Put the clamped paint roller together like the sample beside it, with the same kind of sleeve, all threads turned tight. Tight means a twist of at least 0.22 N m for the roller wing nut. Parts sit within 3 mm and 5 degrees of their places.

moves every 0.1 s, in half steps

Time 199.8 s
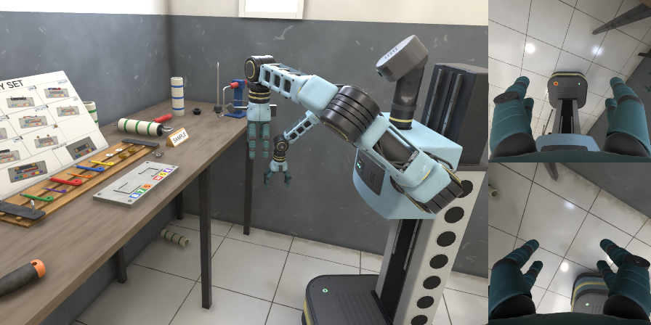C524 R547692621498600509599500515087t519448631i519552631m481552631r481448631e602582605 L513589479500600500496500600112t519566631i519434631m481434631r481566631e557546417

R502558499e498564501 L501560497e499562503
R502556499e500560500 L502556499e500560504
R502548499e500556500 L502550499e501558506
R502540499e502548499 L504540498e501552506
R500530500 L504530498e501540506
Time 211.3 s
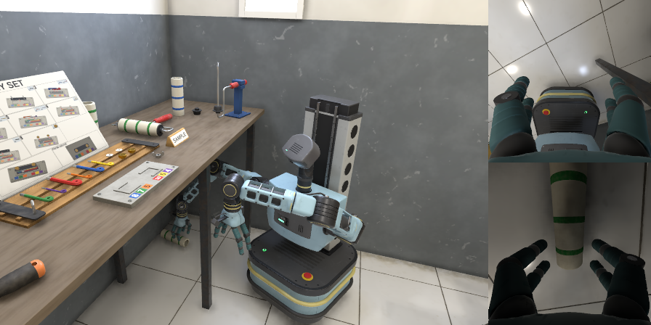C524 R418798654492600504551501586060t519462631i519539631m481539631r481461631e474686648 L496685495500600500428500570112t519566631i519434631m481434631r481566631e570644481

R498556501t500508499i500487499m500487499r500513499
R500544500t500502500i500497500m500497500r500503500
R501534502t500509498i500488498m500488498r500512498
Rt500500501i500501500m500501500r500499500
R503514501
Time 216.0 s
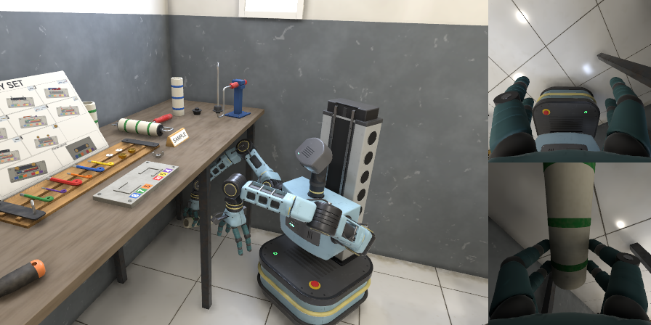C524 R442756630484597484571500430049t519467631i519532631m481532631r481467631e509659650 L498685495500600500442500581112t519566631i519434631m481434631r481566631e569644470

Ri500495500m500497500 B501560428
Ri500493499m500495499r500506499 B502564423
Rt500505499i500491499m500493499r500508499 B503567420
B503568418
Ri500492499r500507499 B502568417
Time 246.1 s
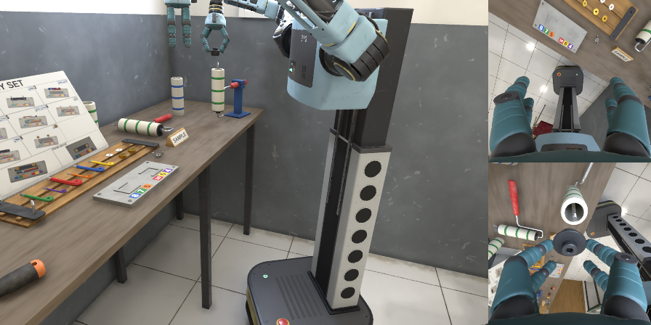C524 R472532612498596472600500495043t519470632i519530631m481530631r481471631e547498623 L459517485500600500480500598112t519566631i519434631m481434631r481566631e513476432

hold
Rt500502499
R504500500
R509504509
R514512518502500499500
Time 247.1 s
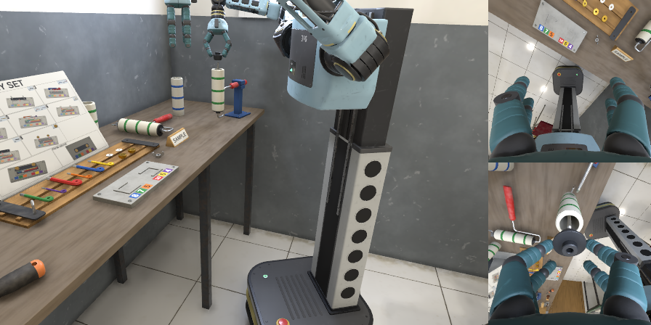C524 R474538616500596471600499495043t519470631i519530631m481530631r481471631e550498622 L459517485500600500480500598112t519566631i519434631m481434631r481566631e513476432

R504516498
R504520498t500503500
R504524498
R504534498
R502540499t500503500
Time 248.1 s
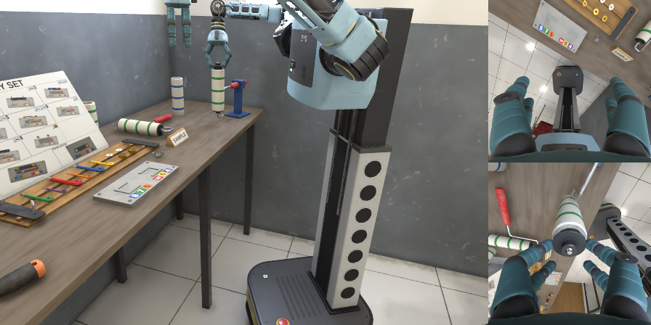C524 R474548616500596472600499495043t519470631i519529631m481530631r481471631e551499623 L459517485500600500480500598112t519566631i519434631m481434631r481566631e513475432

Ri500496500
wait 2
R502496499501500502500t500495500i500505500m500507501r500492501
R502492499t500493500i500506500
R504482498t500493499i500507499
R504472498t500496500i500505500r500497500
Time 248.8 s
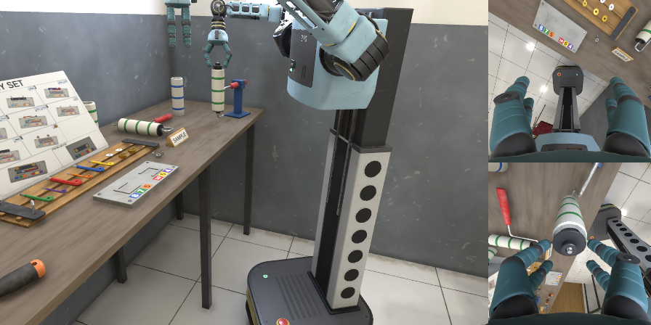C524 R474548616499596472600499495053t519464631i519534631m481535631r481464632e551499622 L459517485500600500480500598112t519566631i519434631m481434631r481566631e513476432

R504474498
R503482496
hold
hold
hold
Rt500506500i500494500m500494500r500506500
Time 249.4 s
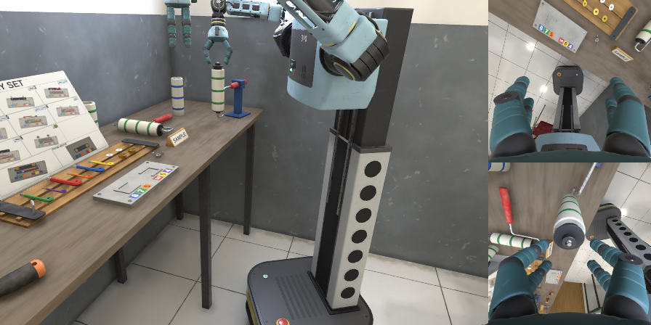C524 R474545616499596472600500495058t519463631i519537631m481536632r481463631e551499622 L459517485500600500480500598112t519566631i519434631m481434631r481566631e513475432

Rt500512500i500488500m500488500r500512500
Rt500512500i500488500m500488500
Rt500512500i500488500m500488500r500512500
Rt500504499i500495499m500494499r500506499
Rt500507498i500490497m500489497r500511497
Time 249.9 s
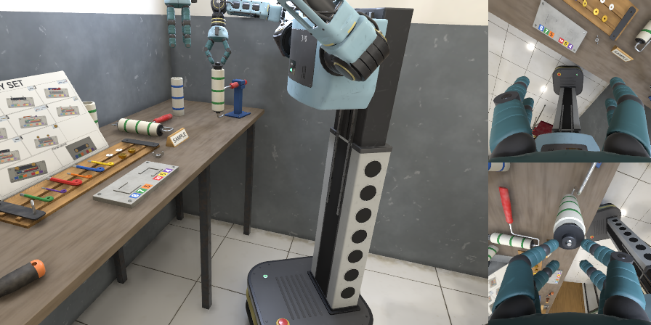C524 R474545616499596472600500495029t519478631i519523631m481523632r481477631e551499622 L459517485500600500480500598112t519566631i519434631m481434631r481566631e513475432

Rt500502499i500498499m500497499r500503499
Rt500505499i500494498m500493498r500506498
Rt500499501i500500501m500500501r500500501
Rt500502500i500495500m500495499r500505499
R504500498t500500501i500501501m500500501r500500501
R504508498t500499501i500502501m500503501r500498501
R504518498
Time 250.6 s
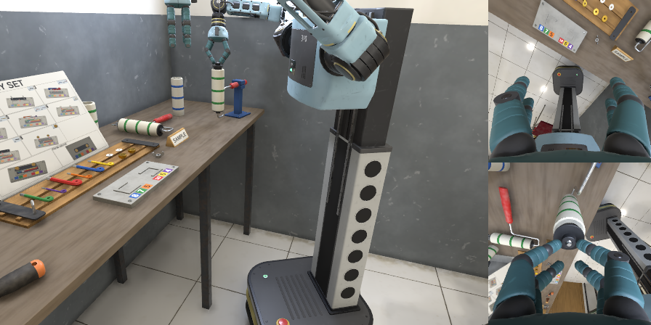C524 R474545615499596472600500495021t519481631i519518630m481516630r481483630e551499622 L459517485500600500480500598112t519566631i519434631m481434631r481566631e513475432

R502526499t500499500
R502536499m500502500
R502544499i500502501
R500544500t500499501
R500536500i500503502
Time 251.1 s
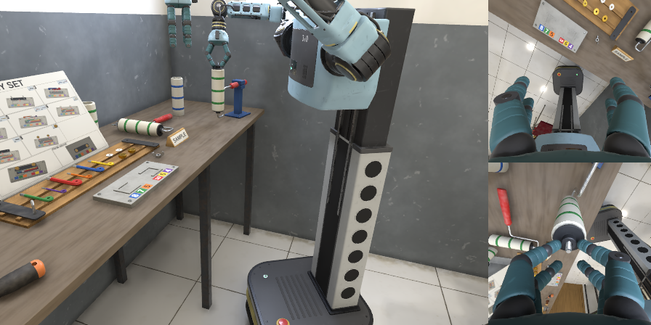C524 R474548615498596473600500495021t518481630i519519630m481520631r481481631e551499622 L459517485500600500480500598112t519566631i519434631m481434631r481566631e513476432

R502526499
R502514499
R500496500t501498502i500504503
R500476500495498498500
R500456500
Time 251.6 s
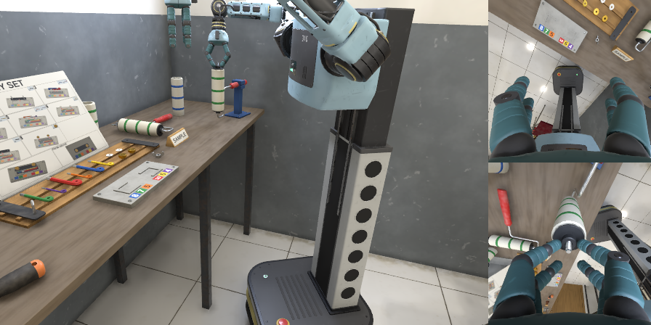C524 R474548616499596473600500495023t519480631i519520631m481520631r481481631e551499622 L459517485500600500480500598112t519566631i519434631m481434631r481566631e513476432

R504442498 L504498498
R506442495t500500499i500500499
R506458495t500501499i500499499
Ri500498499
hold
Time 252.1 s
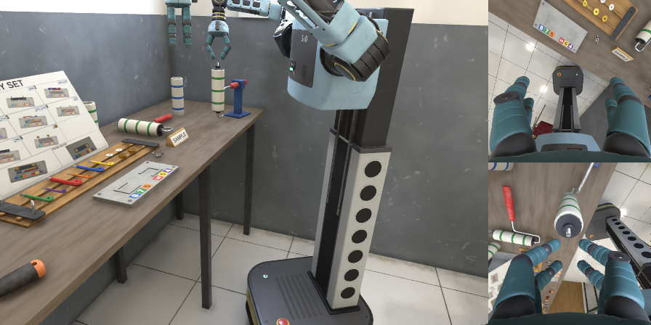C524 R475539615499596472600500496025t519480631i519521632m481520631r481481631e551498622 L459517485500600500480500598112t519566631i519434631m481434631r481566631e513475432

hold
hold
hold
hold
hold
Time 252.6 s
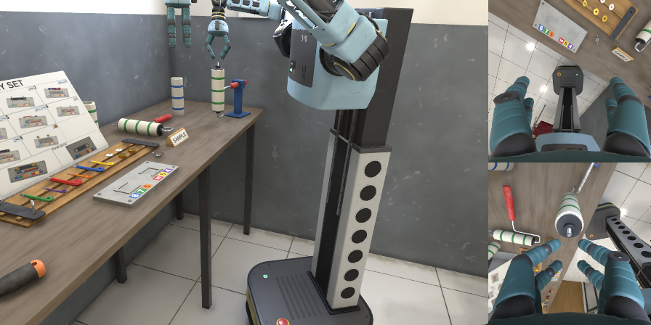C524 R474539615499596472600500496024t519480631i519520631m481520631r481481631e551498622 L459517485500600500480500598112t519566631i519434631m481434631r481566631e513475432

R488510477503484501500t500496500i500504500m500505500r500495500
R472524454505468502500
R455550424507452501500
R443574406507446501500
R437590390508446503500
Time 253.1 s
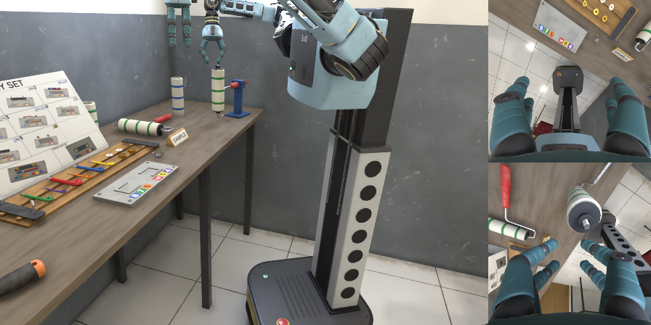C524 R469545607504597475599500516031t519476631i519524632m481524631r481476631e543501624 L459517485500600500480500598112t519566631i519434631m481434631r481566631e513476432

R436596384506448504500
R440596378506452504500
R440592373506456504500
R440586369505456504500
R439580363505454506500
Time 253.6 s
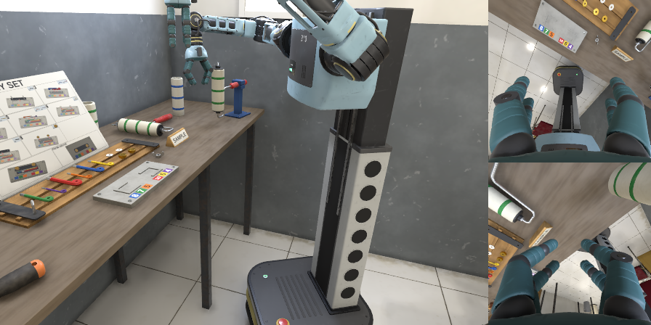C524 R457563585511598482589499546032t519476631i519524632m481525631r481476631e522516623 L459517485500600500480500598112t519566631i519434631m481434631r481566631e513475432

R441572357506444508500e378604437
R442564352506434508500e378594419
R445554348507424510500e378578403
R446548346508420512500
R447544343507416514500
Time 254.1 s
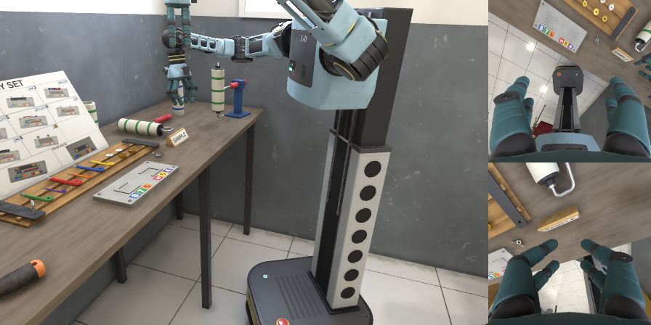C524 R446575560513599489565500576032t519476631i519524632m481525631r481476631e499534608 L459517485500600500480500598112t519566631i519434631m481434631r481566631e513475432

R449542342507412514500
R450542344505408515500
R454544348504404516500
R458548360502400517500
R464552377499400516500
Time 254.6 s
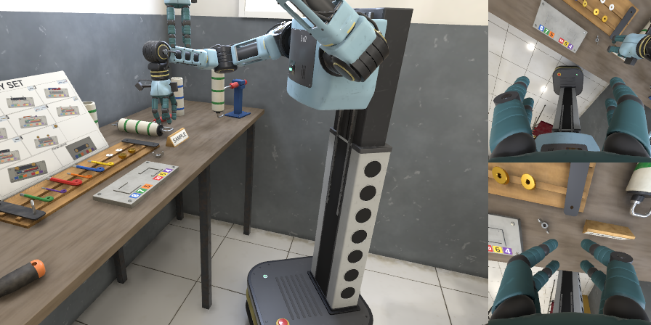C524 R435585529507600500505500600032t519476631i519524632m481525631r481476631e483540585 L459517485500600500480500598112t519566631i519434631m481434631r481566631e513475432

R473558404498416514500
R482560433497438513500
R489548461497462508500
hold
hold
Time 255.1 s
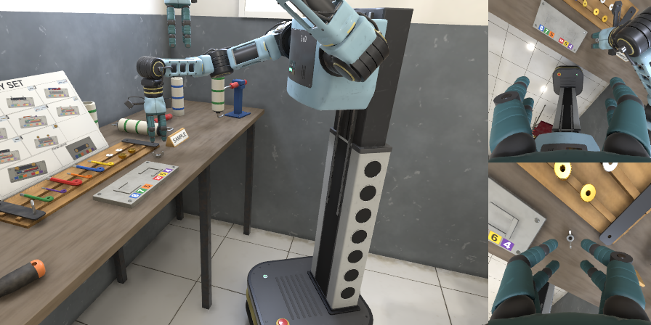C524 R431595515501600500465500594032t519476631i519524632m481525631r481476631e480543574 L459517485500600500480500598112t519566631i519434631m481434631r481566631e513475432

hold
hold
hold
R502518499t500505500i500494500m500495500r500505500
R501536502
R501552502t500505500i500494500r500505500
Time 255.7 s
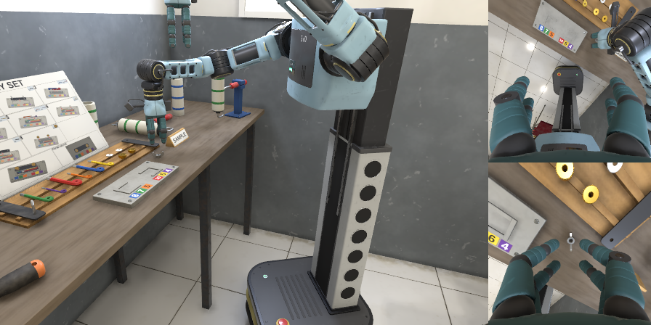C524 R431598515500600500464500593025t519479631i519521632m481522631r481478631e480543574 L459517485500600500480500598112t519566631i519434631m481434631r481566631e513475432

R502556504501500502500t500505500i500494500m500495500r500505500
R501554502t500505500i500494500m500495500r500505500
R503548501t500505500i500494500r500505500
R503538501t500505500i500494500m500495500r500505500
R503528501t500505500i500494500m500495500r500505500
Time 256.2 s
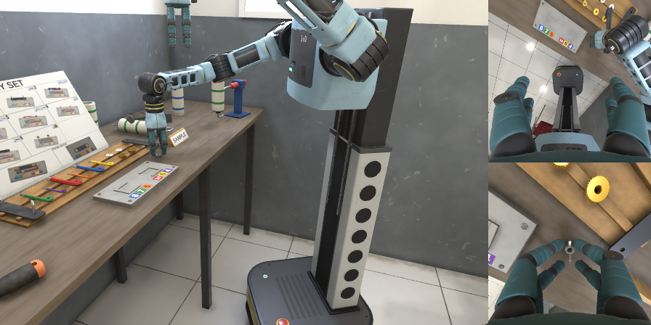C524 R431608515500600500464500593010t519486631i519513632m481516631r481485631e482547573 L459517485500600500480500598112t519566631i519434631m481434631r481566631e513475432

R503518501t499505500i500494500r500505500
Rt499505500i500494500m500495500r500505500
Rt500505500i500495500m500495500r500505500
R502500499t500501500i500499499m500495500r500505500
Rt500500499m500495500r500505500
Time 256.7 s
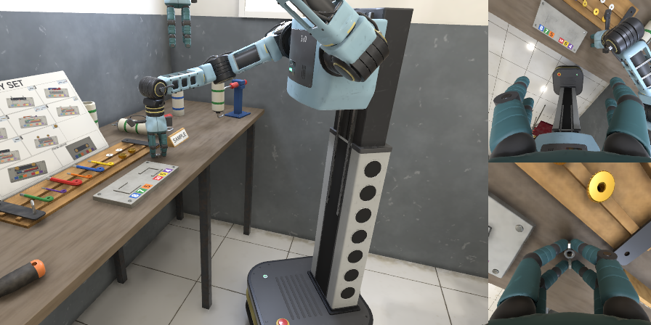C524 R431610516500600500464500593001t519491632i519508632m481510631r481491631e482547573 L459517485500600500480500598112t519566631i519434631m481434631r481566631e513475432

R502498499t500505498i500493497m500497498r500504498
R502494499t500510496i500485494m500490495r500510495
R502488499t500514494i500479490m500483491r500517491
R502466499t500514493i500478488m500481490r500518490
R504440503
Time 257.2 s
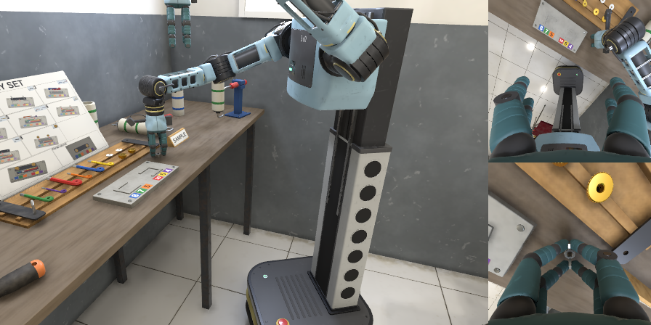C524 R431609516500600500464500593000t519492631i519507632m481508631r481493631e482547573 L459517485500600500480500598112t519566631i519434631m481434631r481566631e513475432

R505406522500506500500m500483491
R508382546500512500500t500513494i500479489
R513382574500518500500
R516394588500522500500
R515428573
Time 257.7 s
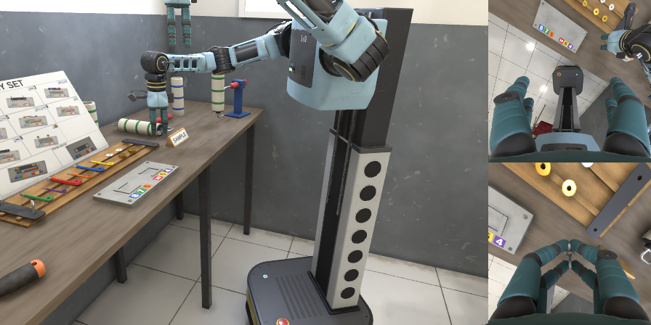C524 R432590524499600500471500596000t519493631i519507632m481508631r481493631e482540583 L459517485500600500480500598112t519566631i519434631m481434631r481566631e513475432

R510460546501512497500
hold
hold
hold
hold
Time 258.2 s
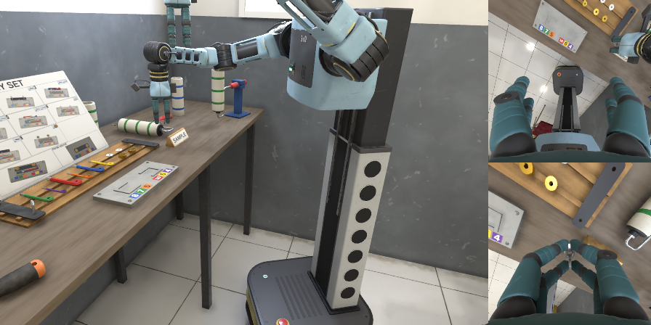C524 R433585530500600500476500597000t519493631i519507632m481508631r481493631e484538587 L459517485500600500480500598112t519566631i519434631m481434631r481566631e513475432

hold
R504498498
R507488514500502500500
R512472541500508500500
R519454578500514500500
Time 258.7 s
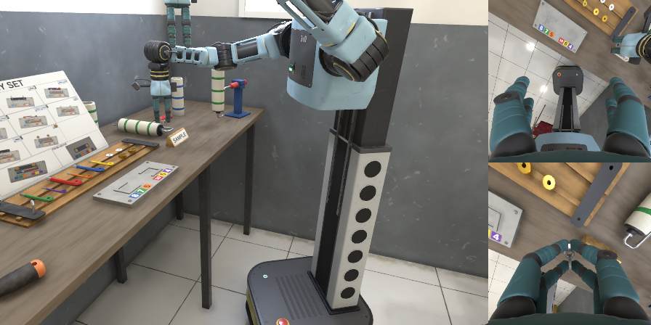C524 R433584531500600500477500597000t519493631i519507632m481508631r481493631e484538589 L459517485500600500480500598112t519566631i519434631m481434631r481566631e513475432

R528440607500518500500
R535434626500520500500
R543430633500522500500
R548428635502522499500
R555426634502524499500
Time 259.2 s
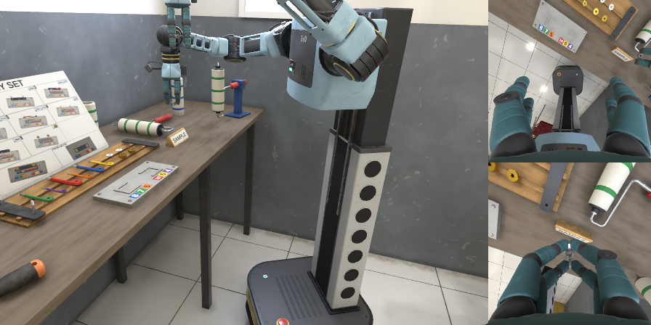C524 R439572555499600500490500600000t519493631i519507632m481508631r481493631e495531606 L459517485500600500480500598112t519566631i519434631m481434631r481566631e513475432

R558426632502528499500
R565426631502536499500
R570426628500544500500
R575424626499550498500
R580424621499552498500
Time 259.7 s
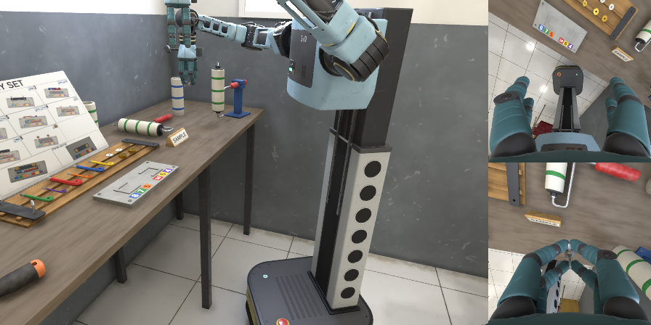C524 R451558580499600500514500599000t519493631i519507632m481508631r481493631e515520620 L459517485500600500480500598112t519566631i519434631m481434631r481566631e513475432

R582422617501554497500
R588422615501558497500
R589422612502560499500
R589424608500566500500
R588428601500570500500e606450496
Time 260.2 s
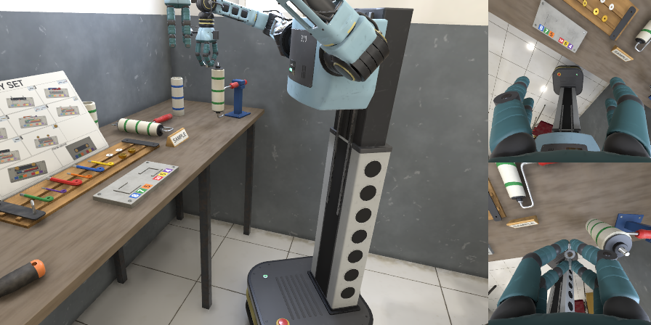C524 R466544602499600500549500587000t519493631i519507632m481508631r481493631e538508625 L459517485500600500480500598112t519566631i519434631m481434631r481566631e513476432

R578438586499566498500e592444487
R562450565499556498500e572446483
R541464542502540499500m500482490e547452483
R524478521e528468488
hold
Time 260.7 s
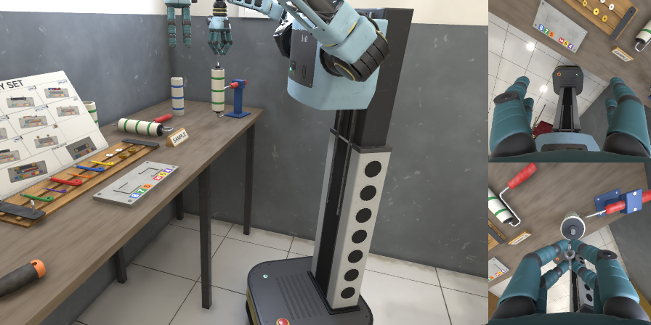C524 R477535615499600500576501565000t519493631i519507632m481508630r481493631e551499622 L459517485500600500480500598112t519566631i519434631m481434631r481566631e513476432

hold
hold
hold
hold
R494506510506500504500
R488514520513500507500
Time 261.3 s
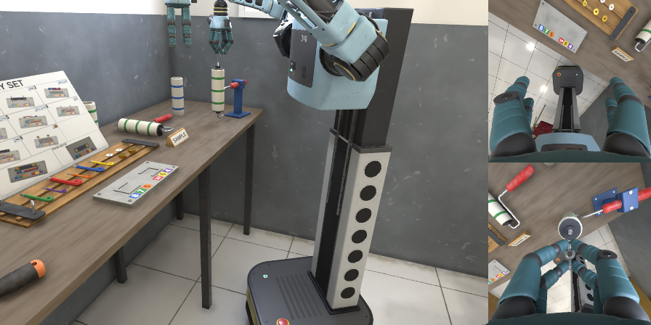C524 R478535616499600501577500564000t519493631i519507632m481508630r481493631e552498622 L459517485500600500480500598112t519566631i519434631m481434631r481566631e513476432

R485524523516500510500
R488528520513500509500
R493528513510500506500
R496522506
R501518502
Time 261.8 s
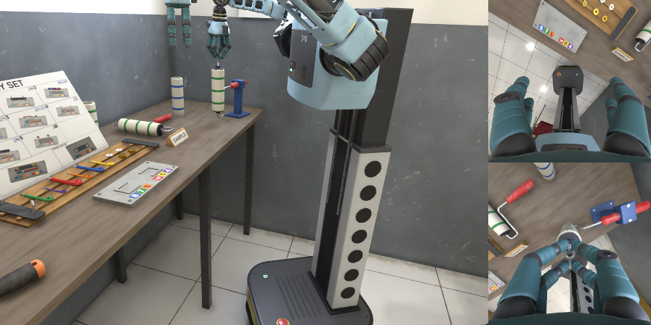C524 R475540619495600509577498564000t519493631i519507632m481508630r481493631e553498622 L459517485500600500480500598112t519566631i519434631m481434631r481566631e513476432

R502516499
R504516498
R504516498
R504518498
R504518498
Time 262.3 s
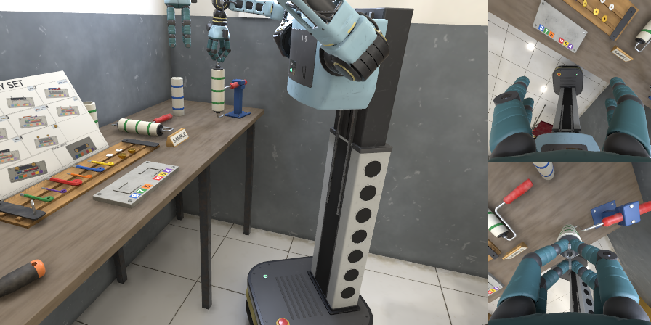C524 R475543620495599509577498564000t519493631i519507632m481508630r481493631e554498622 L459517485500600500480500598112t519566631i519434631m481434631r481566631e513476432

hold
R502506499
hold
hold
hold
R502502499500528500500
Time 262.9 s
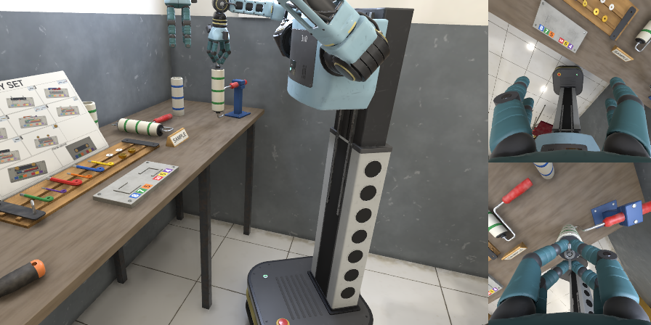C524 R475545620495599509577498564000t519492631i519507632m481508630r481493631e554498622 L459517485500600500480500598112t519566631i519434631m481434631r481566631e513476432

R502502499500558500500
R502502499500596500500
R500502500500626500500e472496503
R500502500500646500500
R501502502500654500500
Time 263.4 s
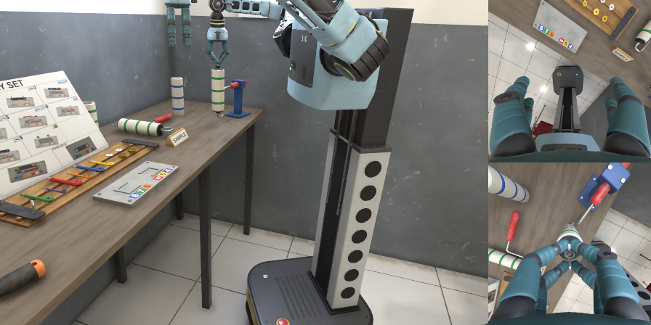C524 R474545620502599510600498500000t519492631i519507632m481508630r481493630e550496622 L459517485500600500480500598112t519566631i519434631m481434631r481566631e513476432

R501502502500658500500
R501502502500660500500
R501502502500660500500
R504502503498660501500
R504502503500660500500e489490497
